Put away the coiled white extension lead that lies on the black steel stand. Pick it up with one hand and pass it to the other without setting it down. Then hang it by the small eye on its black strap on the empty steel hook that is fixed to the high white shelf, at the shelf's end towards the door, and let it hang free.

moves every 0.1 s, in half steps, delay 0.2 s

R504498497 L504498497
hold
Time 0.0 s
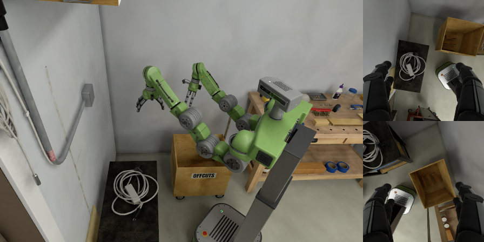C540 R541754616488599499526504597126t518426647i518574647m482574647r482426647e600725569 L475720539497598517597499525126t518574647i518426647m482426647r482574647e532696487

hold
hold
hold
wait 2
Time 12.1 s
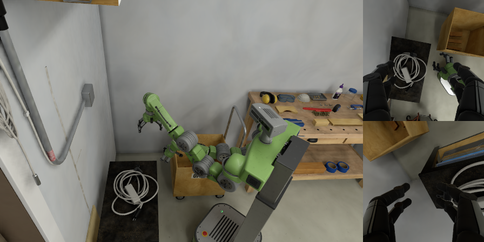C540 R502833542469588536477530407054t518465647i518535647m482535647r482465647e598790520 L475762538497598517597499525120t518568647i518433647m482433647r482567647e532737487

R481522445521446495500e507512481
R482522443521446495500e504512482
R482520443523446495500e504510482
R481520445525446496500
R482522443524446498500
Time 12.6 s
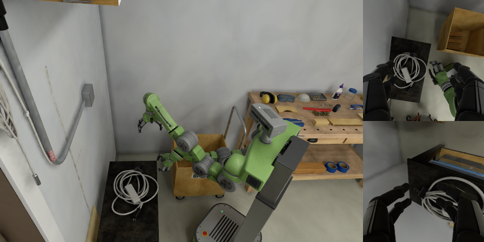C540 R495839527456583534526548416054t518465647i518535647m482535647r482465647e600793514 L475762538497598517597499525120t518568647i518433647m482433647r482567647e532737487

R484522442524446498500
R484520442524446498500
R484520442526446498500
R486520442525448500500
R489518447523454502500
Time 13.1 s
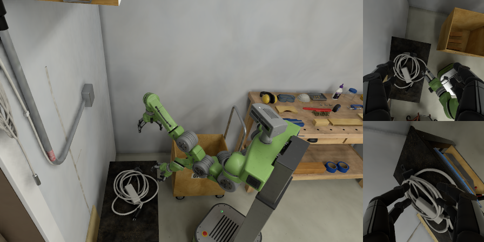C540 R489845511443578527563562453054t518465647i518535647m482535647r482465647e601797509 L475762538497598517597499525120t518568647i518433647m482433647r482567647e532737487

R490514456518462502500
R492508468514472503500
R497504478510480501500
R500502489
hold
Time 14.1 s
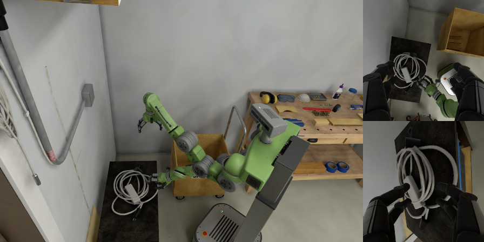C540 R485850496433573517574568499054t518465647i518535647m482535647r482465647e601799506 L475762538497598517597499525120t518568647i518433647m482433647r482567647e532737487

hold
R504498501
hold
hold
hold
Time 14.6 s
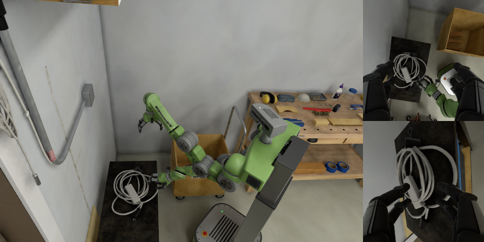C540 R485850496433573517574568498054t518465647i518535647m482535647r482465647e602799506 L475761538497598518597499525120t518568647i518433647m482433647r482567647e532737487

L504498499
hold
hold
hold
hold
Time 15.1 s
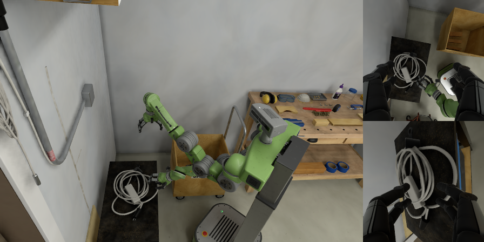C540 R485850496433573517574568498054t518465647i518535647m482535647r482465647e602799506 L475761538497598517597499525120t518568647i518433647m482433647r482567647e532737487

hold
hold
hold
hold
hold
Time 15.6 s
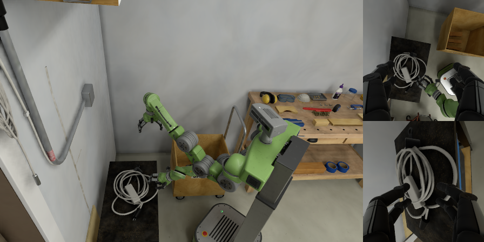C540 R485850496433573517574568498054t518465647i518535647m482535647r482465647e602799506 L475761538497598517597499525120t518568647i518433647m482433647r482567647e532737487

hold
hold
hold
hold
hold
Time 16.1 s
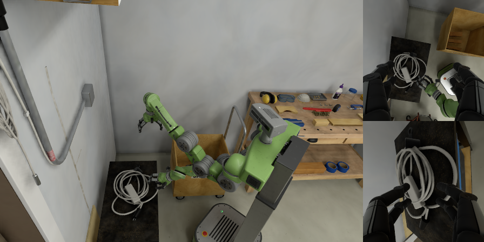C540 R485850496433573517574568498054t518465647i518535647m482535647r482465647e602799506 L475761538497598517597499525120t518568647i518433647m482433647r482567647e532737487

hold
hold
hold
hold
hold
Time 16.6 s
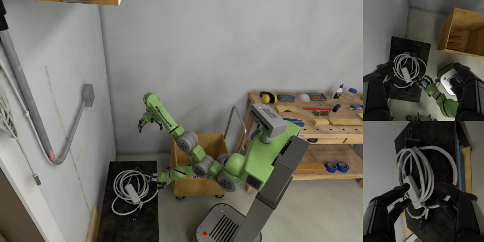C540 R485850496433573517574568498054t518465647i518535647m482535647r482465647e602799506 L475761538497598517597499525120t518568647i518433647m482433647r482567647e532737487

hold
hold
hold
R495510502
R488524504
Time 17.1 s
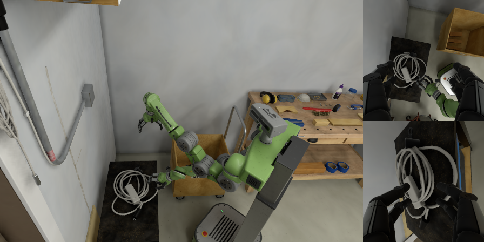C540 R485850496433573517574568498054t518465647i518535647m482535647r482465647e602799506 L475761538497598517597499525120t518568647i518433647m482433647r482567647e532737487

R478540507
R471550509
R470552508
R471548509
R474540508499500502500
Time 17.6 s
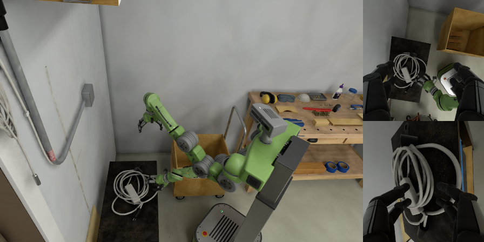C540 R480858498434573517574568498054t518465647i518535647m482535647r482465647e596800505 L475761538497598517597499525120t518568647i518433647m482433647r482567647e532737487

R479532505
R483524505
R488518504
R492512504
R497510503e489504500
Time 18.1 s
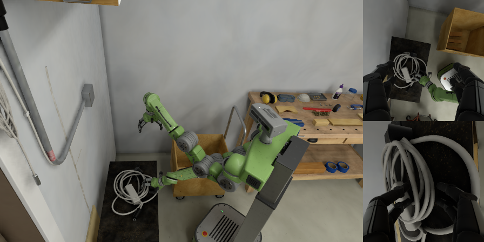C540 R473869500433572517573568498054t518465647i518535647m482535647r482465647e586798505 L475761538497598517597499525120t518568647i518433647m482433647r482567647e532737487

Rm500503501e496510501
Rm500505501
Rm500507502
Rt500503499i500497500m500501501r500503500
Rt500506499i500495500m500497501r500505500
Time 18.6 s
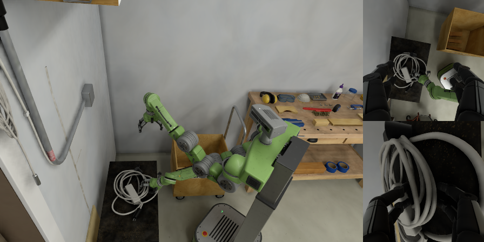C540 R471871500433573517573568498054t518465647i518535647m482530646r482465647e584798505 L475761538497598517597499525120t518568647i518433647m482433647r482567647e532737487

Rt500506500
Rt500505500i500495500m500497501r500505500
Rt500504500i500495500m500497501r500505500
Rt500505500i500495500m500496501r500505500
Rt500505500i500495500m500496500r500505500
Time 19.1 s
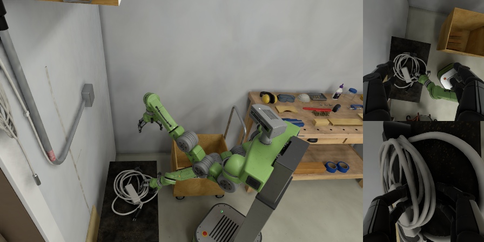C540 R471871500433573517574568498043t518471647i518530647m482525646r482470647e584798505 L475761538497598517597499525120t518568647i518433647m482433647r482567647e532737487

Rt500499500i500495500m500495500r500505500
Ri500499500m500495500r500505500
Rm500495500r500505500
Ri500502500m500495500r500505500
Ri500501500m500495500r500505500
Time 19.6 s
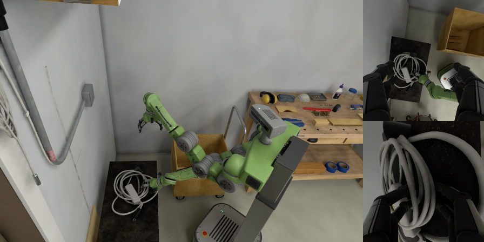C540 R471871500433572517573568498036t518473647i518524647m482519647r482477647e584798504 L475761538497598517597499525120t518568647i518433647m482433647r482567647e532737487

Rm500495500r500505500
Rm500499500r500505500
Rr500505500
Rt500506499i500491498m500490496r500508497
Rt500519494i500473490m500472487r500525488
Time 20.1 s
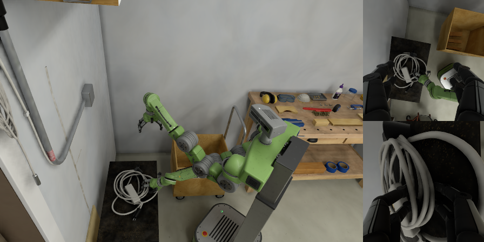C540 R471871500433572517573568498038t518472647i518526647m482515647r482483647e584798504 L475761538497598517597499525120t518568647i518433647m482433647r482567647e532737487

Rt500530488i500460479m500459474r500538476
R504496501t500530486i500459476m500456470r500541472
R506488502m500458471
R512480502t500522490i500466480m500463475r500535479
R509458503r500534481
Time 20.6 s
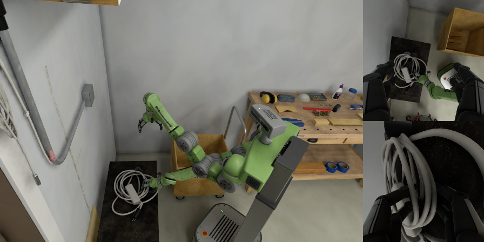C540 R470870500432571517572570499018t518482644i518516644m482509644r482489643e584798505 L475761538497598517597499525120t518568647i518433647m482433647r482567647e532737487

R507444505i500469482m500466478
R501430503
R500424500i500473485m500465477r500529483
R499428497t500521490m500466478
R499440497
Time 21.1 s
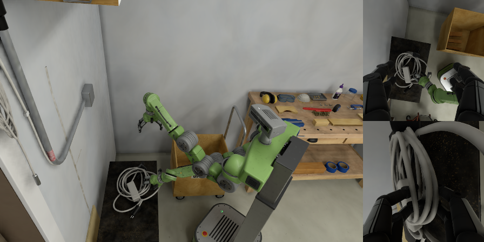C540 R472861500434573516574567498011t518483643i518510642m482507643r482495641e587797506 L475761538497598517597499525120t518568647i518433647m482433647r482567647e532737487

R499462497
hold
hold
hold
hold
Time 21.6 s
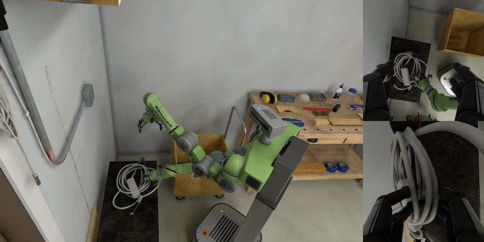C540 R472852500435574517575566498011t518483643i518511642m482507643r482495641e588793505 L475761538497598517597499525120t518568647i518433647m482433647r482567647e532737487

R503486499499500508500
R501484498
hold
R503492499500500506500t500521489r500528484
hold
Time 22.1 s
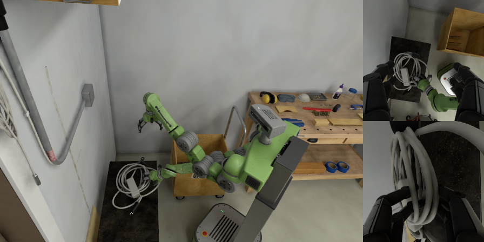C540 R471851500434573517574567498011t518483643i518511642m482507643r482495641e588793505 L475761538497598517597499525120t518568647i518433647m482433647r482567647e532737487

hold
R504490501500500506500
hold
R504490499e499502502 L506496500e495500502
R504484499500500506500e498498499 L506490500e495494502
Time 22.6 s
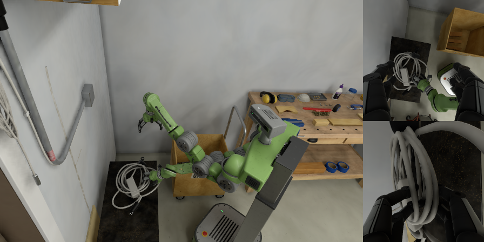C540 R471851500434573517574567498011t519484643i518511642m482507643r482495641e588793505 L475761538497598517597499525120t518568647i518433647m482433647r482567647e532737487

R503476499e499492502 L507482498e495486502
R504470499r500527485e497486501 L507474498e496480501
R504462499e497480501 L505468498e496474501
R504454499e499476502 L504462499e495466502
R504450499e497472501 L506458500e495462502
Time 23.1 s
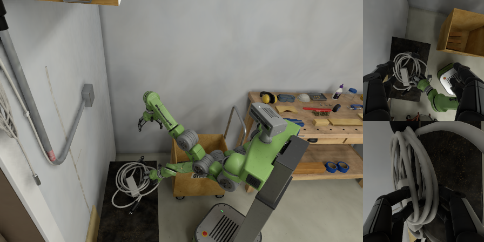C540 R471848500434573517574568498011t519484643i518511642m482507643r482495641e588790505 L475758538497598517597499525120t518568647i518433647m482433647r482567647e532733487

R504454499e497470501 L507458498e497464501
R504456499e497470501 L507458498e496466501
R504456501e497470501 L504460499e495466502
R504454501e497468501 L504460499e495466502
R504454499e497468501 L507460498e497466501
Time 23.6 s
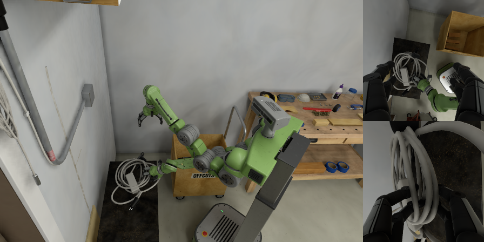C540 R471837500434573517574568498011t519484643i518511642m482507643r482495641e588781505 L475748538497598517597499525120t518568647i518433647m482433647r482567647e532723487

R504456499e498470499 L507462498e497466501
R504458499e497472501 L507464498e496468501
R504458499t500522489m500465477r500526486e497472501 L506464500e495468502
R504456499e497472501 L506462500e495468502
R504454499e497472501 L506460500e495466502
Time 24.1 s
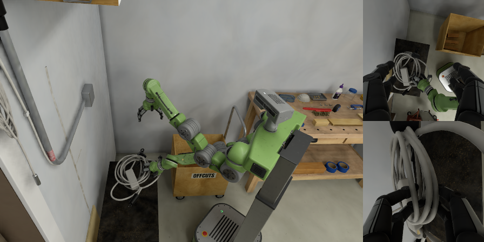C540 R471827500434573517574568498011t519484643i518511642m482507643r482495641e588771505 L475738538497598517597499525120t518568647i518433647m482433647r482567647e532713487

R506458500e497472501 L507464498e496470501
R504458499e497472501 L507464498e496468501
R504460499e497472501 L507464498e495470502
R504454499e497470501 L507462498e495468502
R506458500e497472501 L507464498e495468502
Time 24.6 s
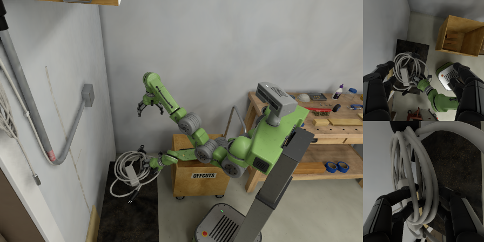C540 R471818500434573517574568498011t519484643i518511642m482507643r482495641e588762505 L475728538497598517597499525120t518568647i518433647m482433647r482567647e532703487

R504456499e497472501 L506462500e495466502
R504458499e497472501 L506464500e495468502
R504458499e497472501 L507466498e495470502
R506458500e497474501 L507464498e496470501
R504458499t500522488r500525487e497474501 L507462498e495468502
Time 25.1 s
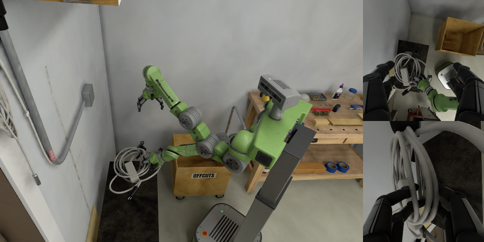C540 R471808500433573517574568498011t519484643i518511642m482507643r482495641e588752505 L475719538497598517597499525120t518568647i518433647m482433647r482567647e532694487

R504458499e497474501 L507464498e495470502
R506462500e497474501 L507468498e495472502
R504462499e497474501 L507468498e495472502
R504460501e496476501 L507468498e495472502
R506462500e497478501 L506468500e495472502
